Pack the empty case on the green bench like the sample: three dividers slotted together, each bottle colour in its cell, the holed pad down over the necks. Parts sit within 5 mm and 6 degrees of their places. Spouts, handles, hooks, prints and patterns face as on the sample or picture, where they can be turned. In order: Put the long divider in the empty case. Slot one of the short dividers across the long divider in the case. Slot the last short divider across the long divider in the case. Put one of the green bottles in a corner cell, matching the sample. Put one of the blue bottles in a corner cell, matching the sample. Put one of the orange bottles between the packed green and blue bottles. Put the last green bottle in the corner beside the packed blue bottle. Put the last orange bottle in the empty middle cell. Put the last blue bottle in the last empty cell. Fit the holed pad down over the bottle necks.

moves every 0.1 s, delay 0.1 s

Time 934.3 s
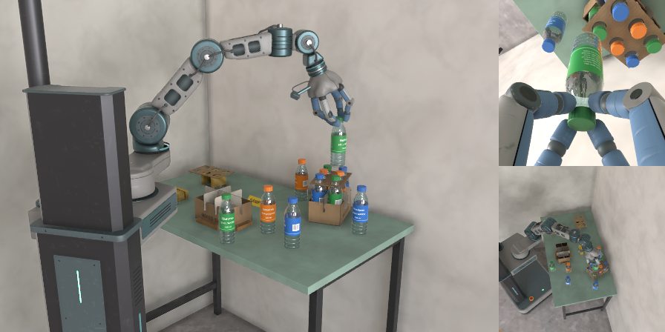C517 R562588656544590505545473585024t500479656i522500657m500521656r479500656e459535647

R435517508499517502500
R436524508499516501500
R437526507498515501500
R437524507498515501500e451495500
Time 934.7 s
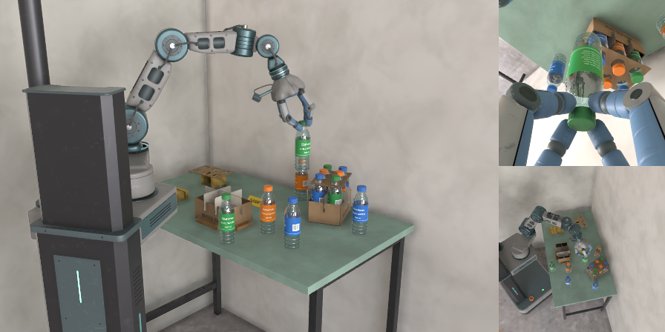C517 R535595660542590495564474572024t500479656i522500657m500521656r479500656e434530650

R436521507499513500500e453497497
R435518506499510500500
R436513505
R442510504499502501500t500512494i479499489r519499491
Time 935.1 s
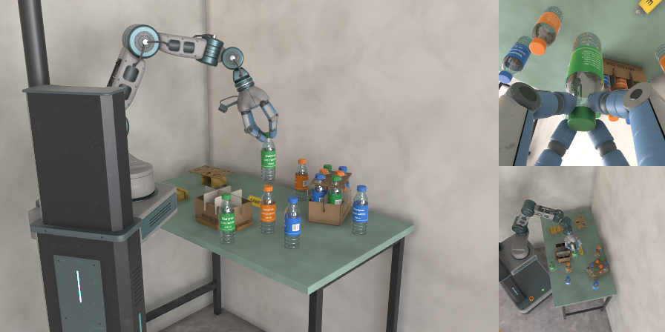C517 R507604663542590487575474561024t500479656i522500657m500521656r479500656e414527647

R457511502
R474512501
R489508501
hold
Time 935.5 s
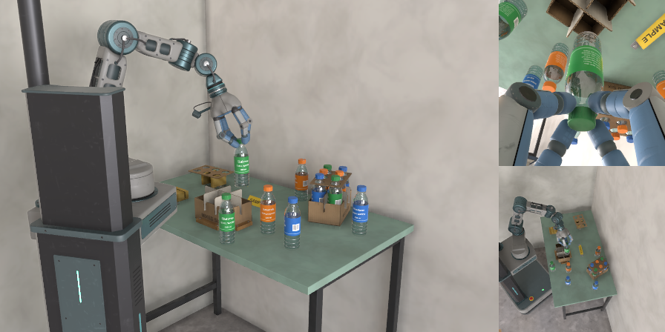C517 R491609664541590486575475561024t500479656i522500657m500521656r479500657e405525644

R499500500500500500500
hold
hold
R501508501
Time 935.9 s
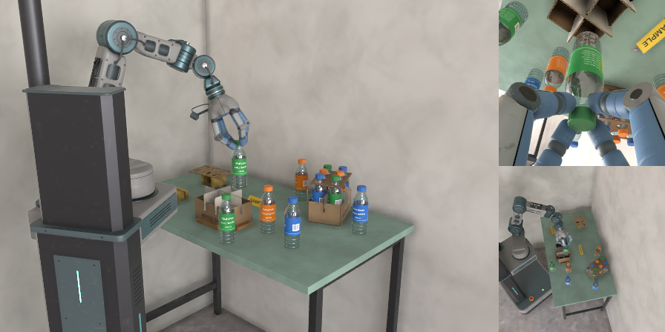C517 R491609664541590486576475561024t500479656i522500657m500521656r479500657e405525643

R502517501501501500500
R501519500501503500500
R500517500501507500500
R500519501500515500500
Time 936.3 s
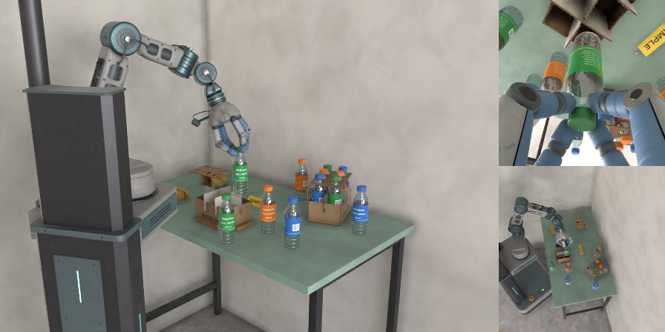C517 R491617664540590485579474556024t500479656i522500657m500521656r479500657e408527646

R501522502500524500500
R501524502500530500500
R502522502500533500500i479499489r519499491
R502519502500534500500i479499489r519499491
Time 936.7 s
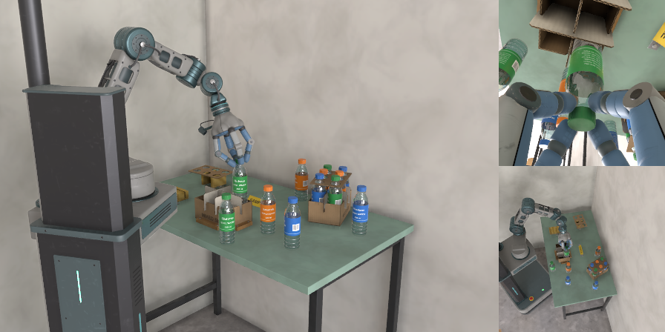C517 R492627664528590468596475513024t500479656i522500657m500521656r479500657e418532656

R502515502500534500500i479499489r519499491
R502511501500534500500i479499489r519499491e526520521
R502508500500531500500i479499489r519499491
R501510500500522500500i479499489r519499491
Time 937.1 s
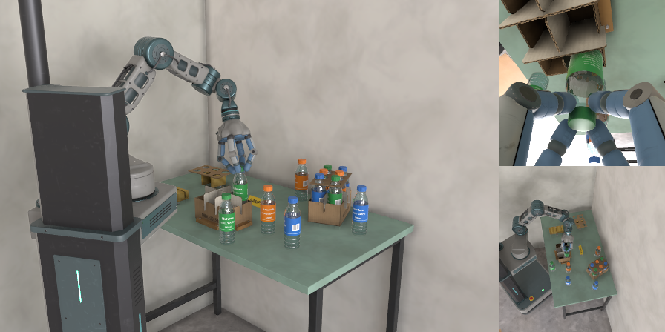C517 R492632665512590459592475472024t500479656i522500657m500521656r479500657e430540665

R501514500500513500500i479499489r519499491
R500515500i479499489r519499491
R500513500500501500500i479499489r519498491
R500508500i479498489r519498491
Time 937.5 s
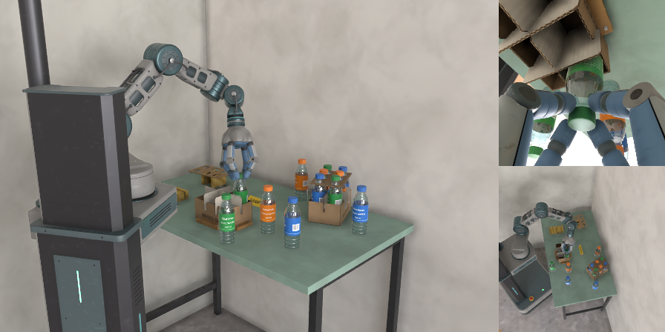C517 R492638665507590458588474461024t500479656i522500657m500521656r479500657e434544667

Ri479498489r519498491
Ri479498489r519498491
Ri479498489r519498491
Rt500509496i484499492m500486493r514499493
Rt500503499i494500498m500495498r505500498
Rt500499500i501500500m500501500r499500500
Rt500497500i503500500m500503500r497500500
hold
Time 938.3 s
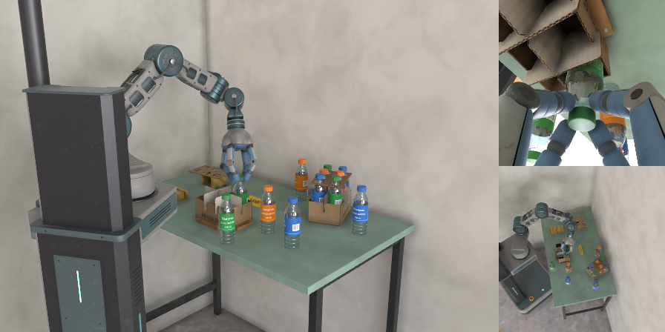C517 R492639665507590458589474461028t500477657i524500657m500523657r477500657e434544667

hold
R500498500
R500487500
R503475499t500496500i504500500m500504500r495500500
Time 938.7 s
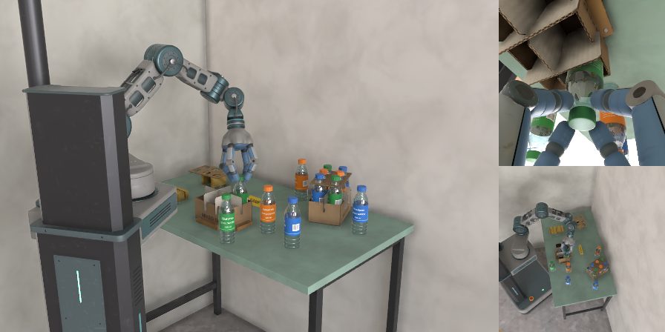C517 R492636665507590458589475461030t500475656i525500657m500525657r476500657e433543667

R516470495502496500500t500495500i505500500m500505500r494500500
R532474490505492501500t500495501m500505501
R549484485508489502500
R560494483509486501500m500502501
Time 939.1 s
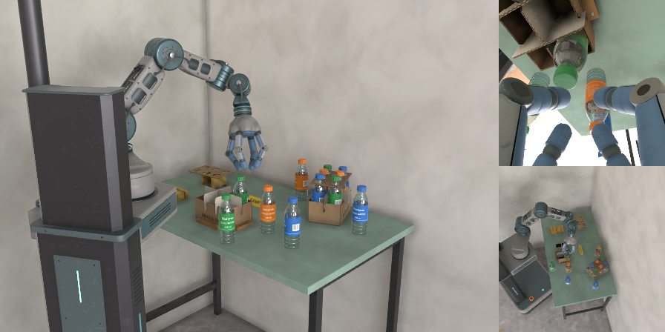C517 R504626661510593465592478469041t500470657i530500657m500529657r470500657e438539663

R564499481509484500500e534506483
R564500481510484500500
R565500481510484499500
R566501481510483498500
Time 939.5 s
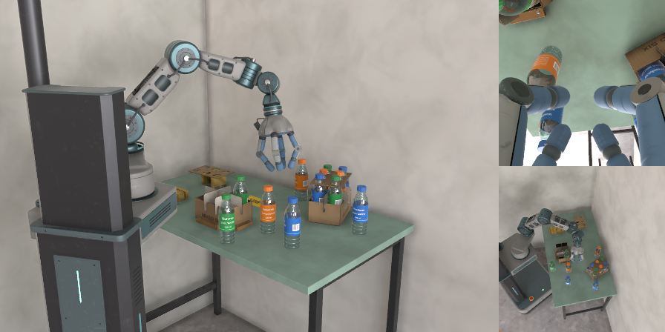C517 R535626652517597483598481491042t500470657i530500657m500530658r470500657e455542655

R565501482509483497500
R564500482509483496500
R564501482509483496500
R564501481509483495500e548522470
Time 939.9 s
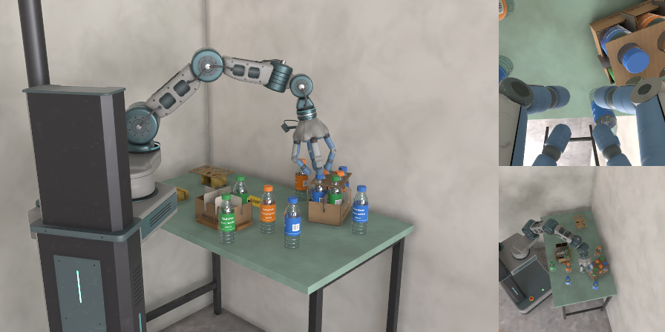C517 R559626646522597497597478510042t500470657i530500657m500530658r470500657e474548645

R563502482509484494500e549524467
R557503484508486494500e549523467
R542508488506490496500
R524511493504493497500
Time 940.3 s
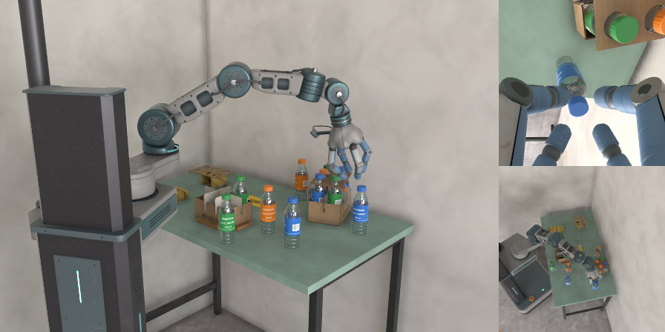C517 R583627638528595512592470526042t500470657i530500657m500530658r470500657e493557633

R510509499
hold
R500501501501500499500
hold
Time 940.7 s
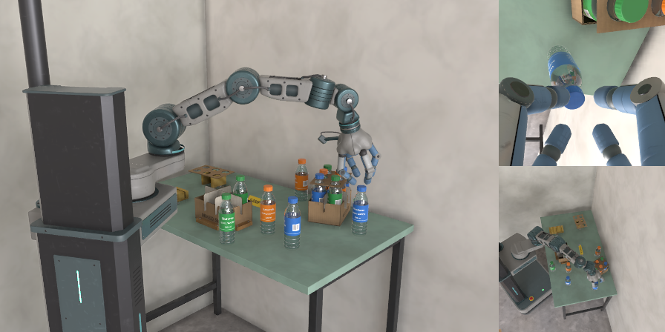C517 R585630638529595515590468529042t500470657i530500657m500530658r470500657e496559631

hold
R500509500
R500518499
R500521498
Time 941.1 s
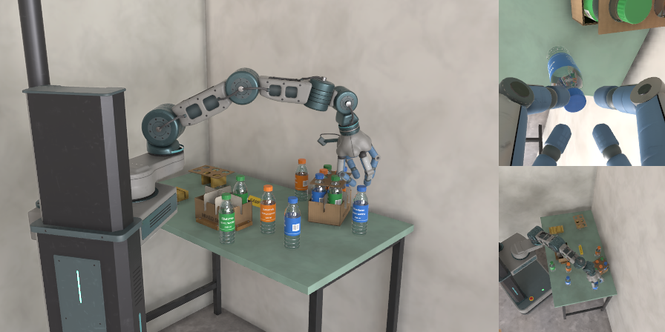C517 R585633638529595515590468528042t500470657i530500657m500530658r470500657e496560631

R500519499
R499511499
hold
hold
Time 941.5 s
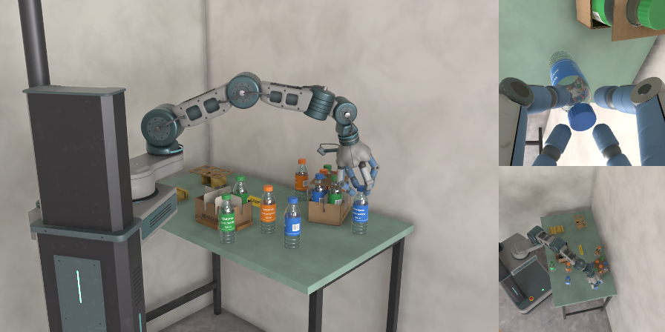C517 R585638638529594515590468529042t500470657i530500657m500530658r470500657e496562631

R500500500
Rt500505500i496500500m500495500r504500500
hold
Rt500505500m500494500
R500500500t500505500i496500501m500494500r504500501
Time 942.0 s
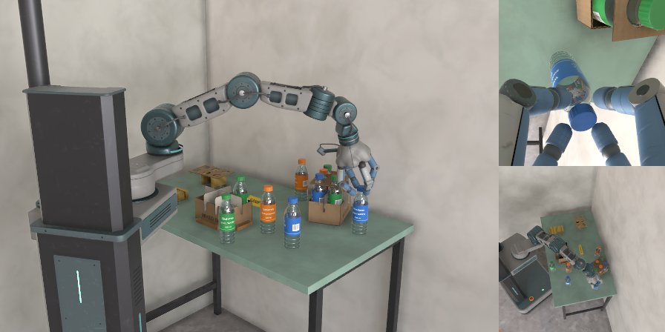C517 R585638638529594515590468528034t500474657i527500657m500527658r473500657e496562631

Rt500505500i496500501m500495500r504500501
Rt500505500i496500500m500494500r504500500
Rt500500499i494500500m500499500r506500500
Rt500499500i494500500m500499499r506500500
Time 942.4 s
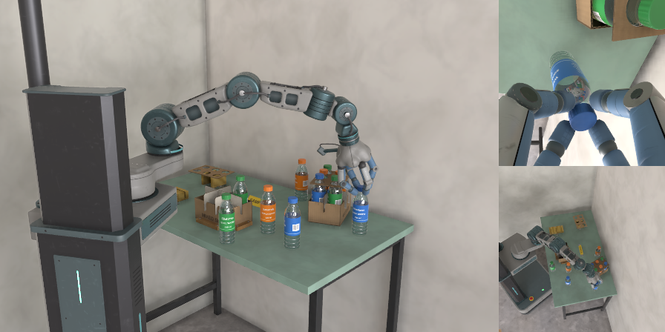C517 R585638638529594515590468528027t500478658i523500658m500524659r477500658e496562631

Ri497500500r501500500
Rt500507498i492500496m500488495r508500496
Rt500513495i484500491m500480491r516500491
Rt500516493i479500488m500475488r522500488
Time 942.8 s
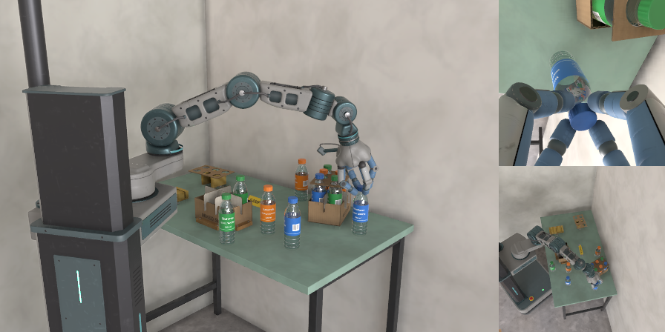C517 R585638638529595515590468528025t500479657i521500658m500523658r479500658e496562631

Rt500514493
Rm500476488
hold
hold
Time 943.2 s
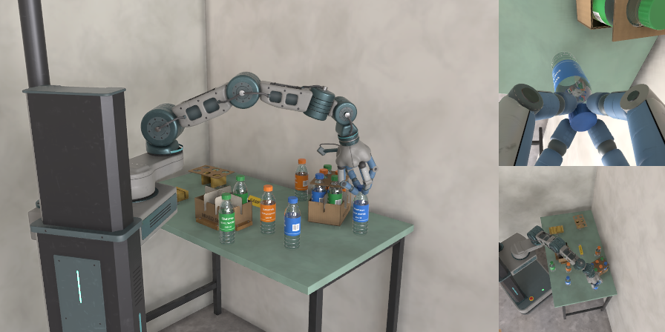C517 R585638638529595515590468528024t500480657i520500657m500522658r479500657e496562631

R496489500
R489477500500501500500
R472468501500503501500
R455467502500505501500
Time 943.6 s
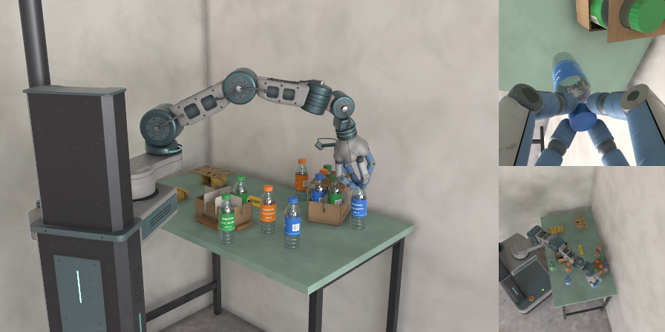C517 R580631638529595514591468527024t500480657i520500657m500522658r479500657e490556632

R444468505499506501500e444469514
R441471507499506501500
R441474513500505501500
R442478519501505501500
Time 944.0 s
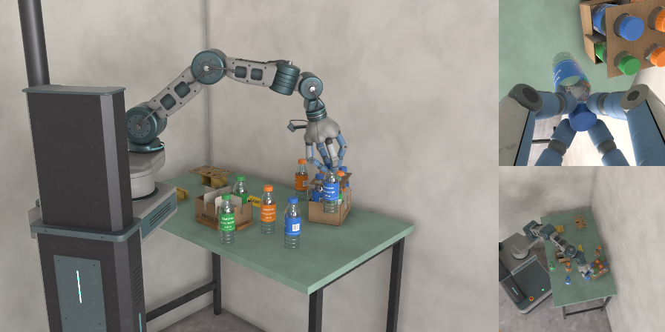C517 R556619641530595512593468519024t500480657i520500657m500522658r479500657e466542637

R442480526
R443482530500502500500
R445484533501502500500
R446485536501502500500
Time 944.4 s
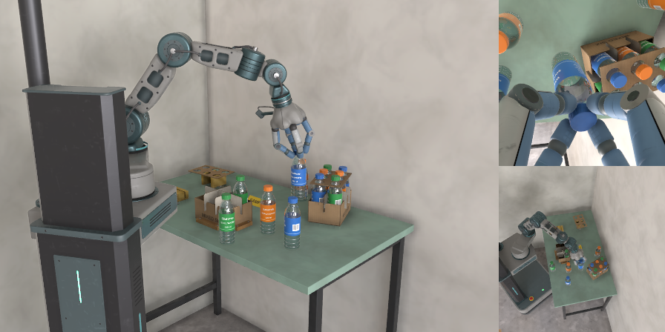C517 R531611654531594512593467515024t500480657i520500657m500522658r479500657e442532642

R447486538501501500500
R447487539
R447487537501501500500
R446488536
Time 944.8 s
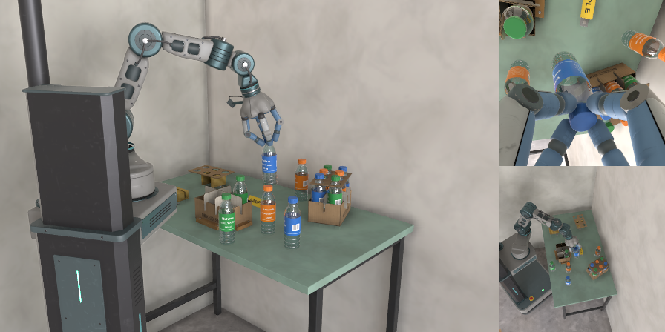C517 R509606670532594513593466513024t500480657i520500657m500522658r479500657e420526644

R444489533500502501500
R443491528499504501500
R442494518498505503500
R444498509497506504500
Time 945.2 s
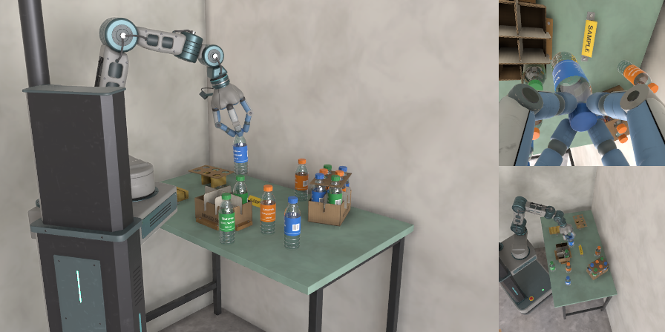C517 R484602682531594510594468508024t500480657i520500657m500522658r479500657e403523641

R460505502497505503500
R477510500498503502500
R491508500499502502500
R498503500i481501490m500475487
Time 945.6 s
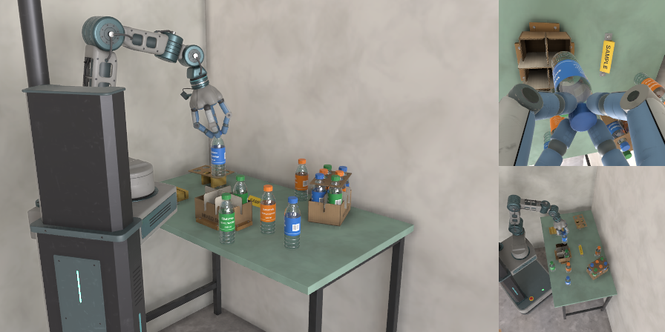C517 R472605682529596506596471504024t500480657i520500657m500522658r479500657e397523639

hold
hold
hold
hold
R500510500
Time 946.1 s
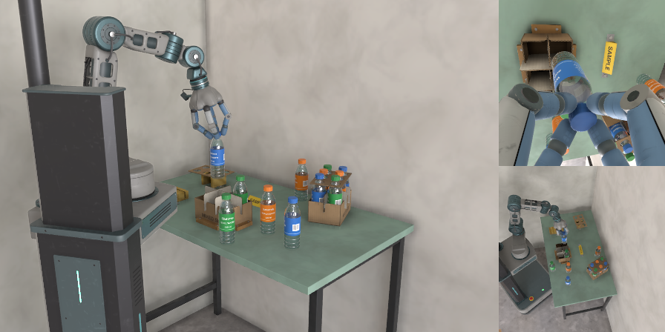C517 R472605682528596506596472503024t500480657i520500657m500522658r479500657e397523639

R500519500e505505502
R500521500
R499519500
R500522500
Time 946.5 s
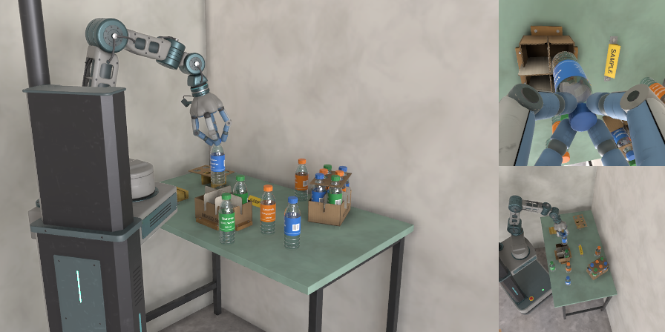C517 R472613682528596506596472504024t500480657i520500657m500522658r479500657e399524641

R500527500
R499532500
R499536500
R500533500
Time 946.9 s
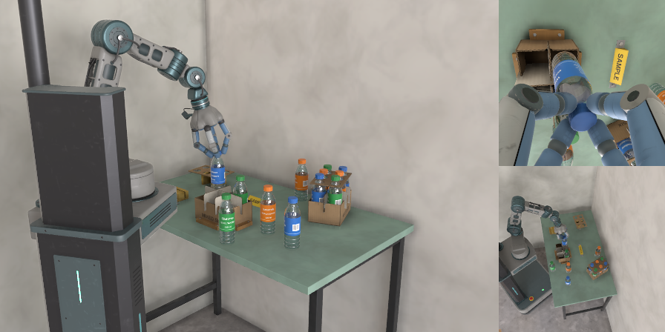C517 R472626683528596506596472504024t500480657i520500657m500522658r479500657e404526644

R500527499500501500500
R500520499
R500514500
hold
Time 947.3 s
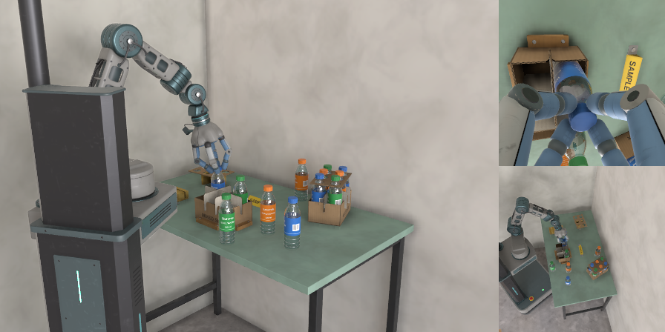C517 R472637683528596505596472503024t500480657i520500657m500522658r479500657e409529648

R499501500
hold
hold
Rt500511495i486501493m500481490r515501492
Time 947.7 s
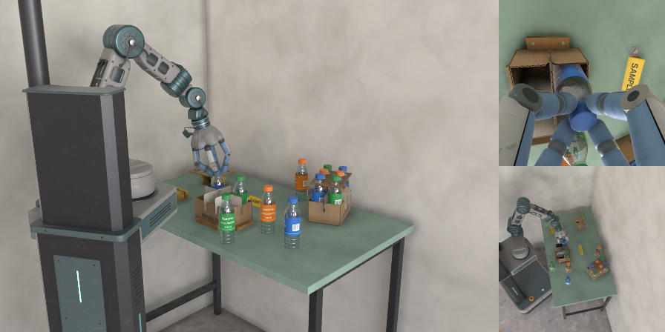C517 R472638683528596505596472503024t500479657i521500657m500522658r479500657e409529648

Rt500504499i495500498m500493498r505500498
R501499500t500499500i501500500m500501500r499500500
R501496500t500497500i503500500m500503500r497500500
R500486500t500495499i505500499m500505499r495500499
R503474501500499499500t500501499i499500499m500499499r501500499
R518467507498496499500t500494500i506500500m500505500r494500500
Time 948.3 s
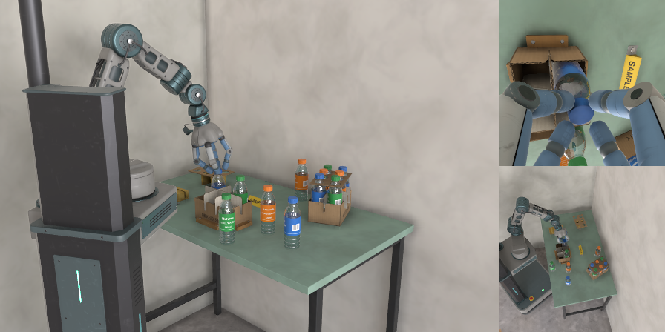C517 R473632683529596506596471503032t500475657i524500657m500526658r475500657e406527646

R536467515495493499500i506500501m500505500
R550478522494491499500t500494501
R557490525493489498500t500497500i504500500r497500500
R561497526493488498500e546521533
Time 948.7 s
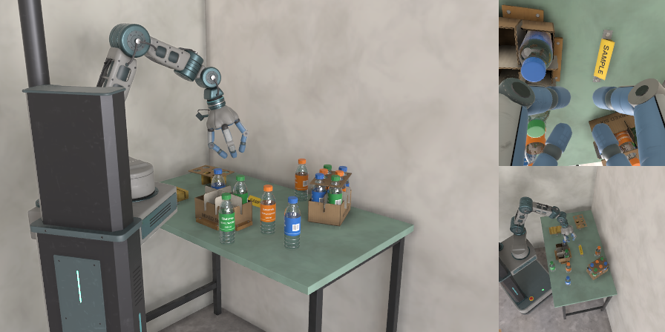C517 R492622691530595501594470518042t500470658i530500658m500531658r470500658e417530654

R562500526493488498500
R561501526494488498500
R561500526495488498500
R561500526496487499500
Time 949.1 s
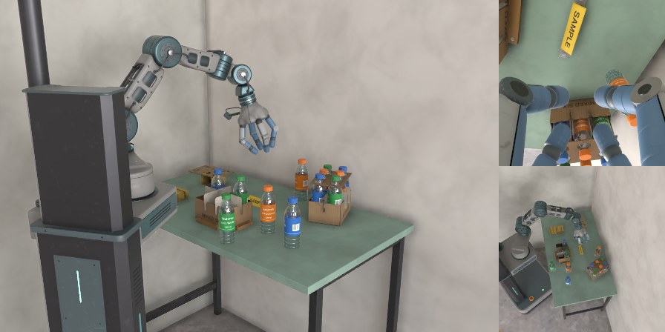C517 R518622702531595497588472537043t500469657i531500657m500531658r469500657e439540668

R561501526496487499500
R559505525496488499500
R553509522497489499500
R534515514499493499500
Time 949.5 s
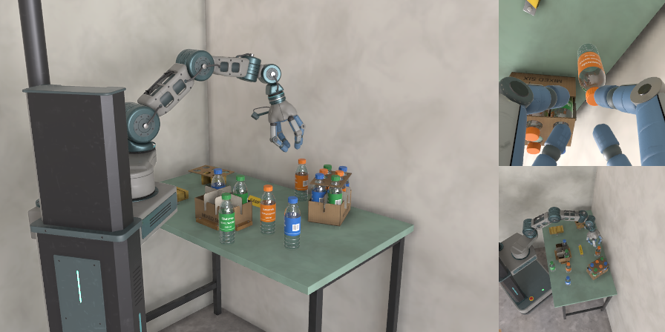C517 R543624712531595497580475554043t500469657i531500657m500531658r469500657e462552677

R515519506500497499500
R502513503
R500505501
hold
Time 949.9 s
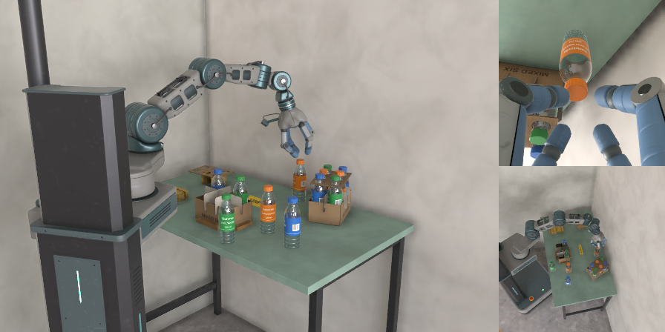C517 R547629713532595497579475557043t500469657i531500657m500531658r469500657e466556678

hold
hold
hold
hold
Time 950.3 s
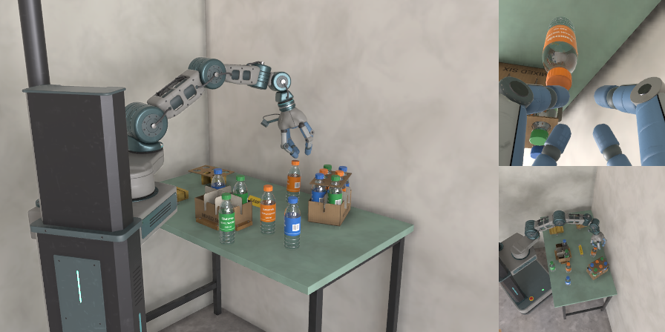C517 R547629713532595497579475556043t500469657i531500657m500531658r469500657e466556678

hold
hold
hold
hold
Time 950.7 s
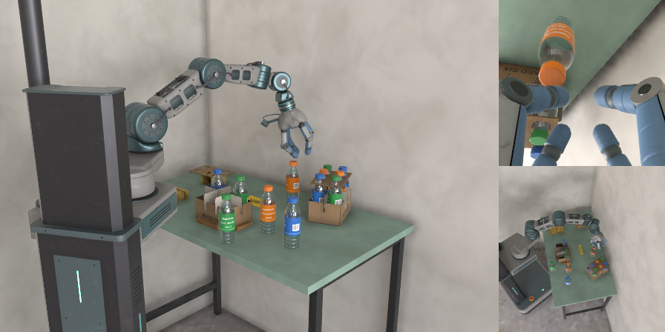C517 R547629713532595497579475556043t500469657i531500657m500531658r469500657e466556678

hold
hold
R490500493
R481500486e479489491
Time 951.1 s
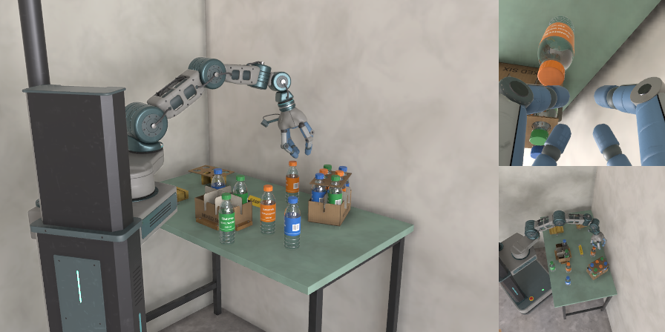C517 R546630712532595497579475556043t500469657i531500657m500531658r469500657e465554677

R478498484
R481499486
R490500491
R496500496
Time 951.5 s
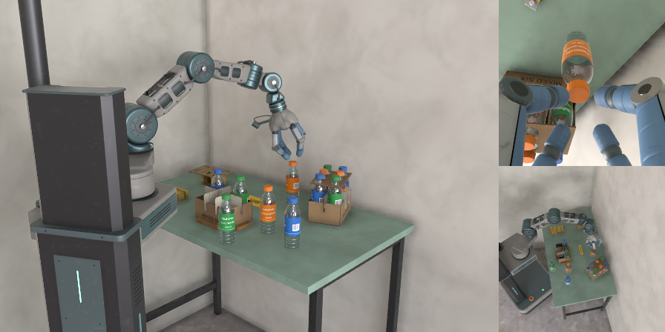C517 R538629706533594498578474556043t500469657i531500657m500531658r469500657e457550674

hold
hold
R500509501500501500500
R500518501501503500500
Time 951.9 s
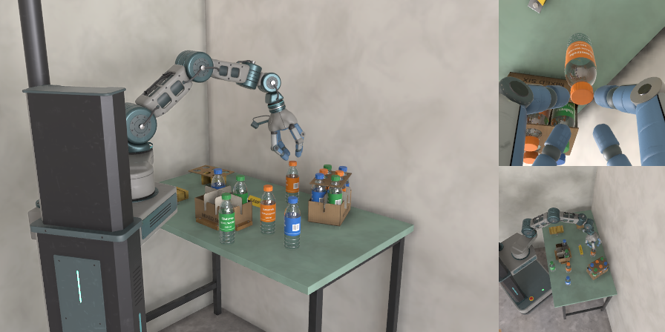C517 R538631706532595497579474556043t500469657i531500657m500531658r469500657e457550674

R500522501501503500500
R500519500501503500500
R500511500
R500504500
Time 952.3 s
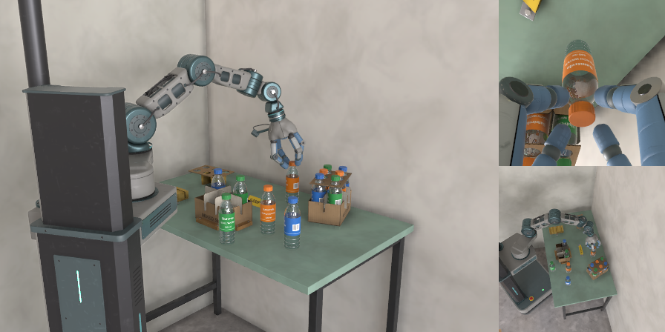C517 R538638707532595497581474552043t500469657i531500657m500531658r469500657e458553675

hold
hold
Rt500504500i495500500m500494500r505500500
hold
Rt500504500i495500500m500494500r505500500
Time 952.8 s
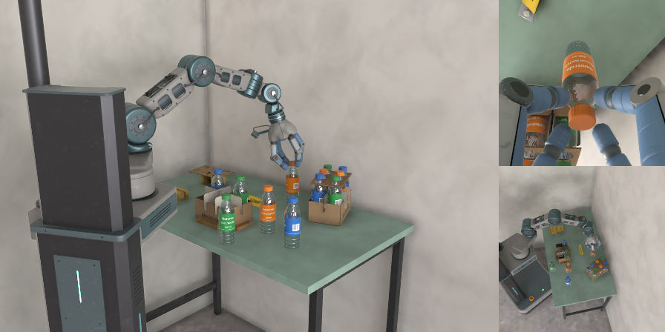C517 R538638707532595497581474552036t500472657i528500657m500527658r472500657e458553675

Rt500504500i495500500m500494500r505500500
Rt500504500i495500500m500494500r505500500
Rt500504500i495500500m500494499r505500500
Rt500504500i495500500m500499499r502500500
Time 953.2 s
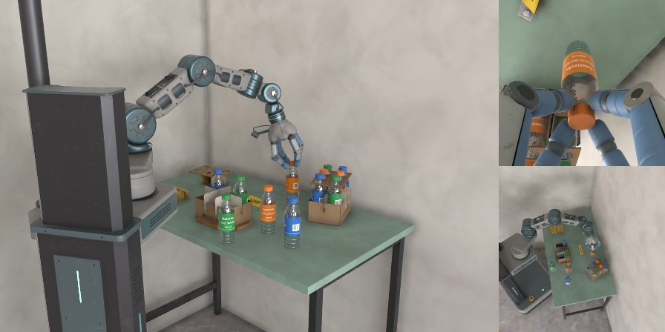C517 R538638707532595497581474552027t500477657i522500658m500522658r477500658e458553675

Rt500499500i499500500m500498499
Rt500504498i492500497m500489496r509500496
Rt500509495i485500492m500481491r517500491
Rm500483492r516500492
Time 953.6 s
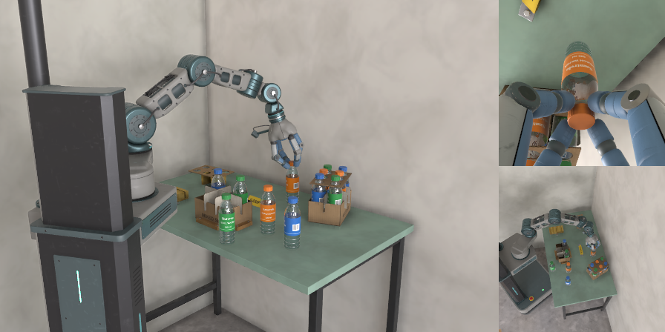C517 R538638707532595497581474552024t500477657i521500657m500521658r478500657e458553675

hold
hold
hold
R498488498
R493476496500499500500
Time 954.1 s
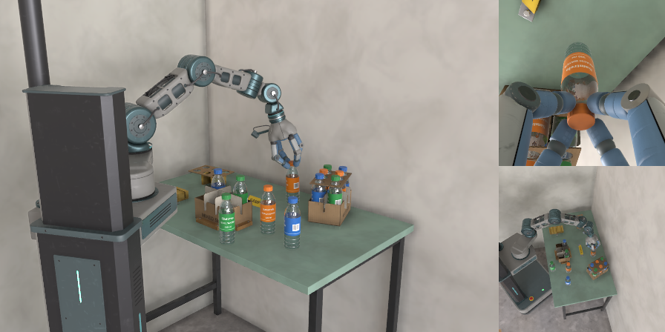C517 R538637706532595497581474553024t500478656i521500657m500520657r478500657e458552674

R482464489500495500500t500509496i485500492m500484492r516500492
R470459482499492501500t500510495i483500491m500482491r518500491
R463457476498490502500t500512495i481500490m500480490r520500490
R459459474498488502500i480500489m500479489r521500489
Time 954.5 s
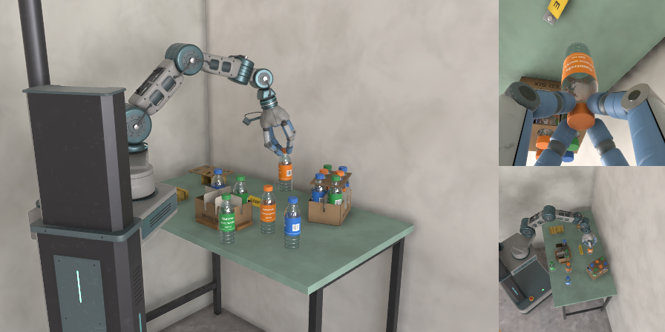C517 R526621700532595500575475561023t500478656i521500657m500520657r479500657e445540667

R457461473498486502500
R455464472498483502500
R453469470498478503500
R453475469499473504500
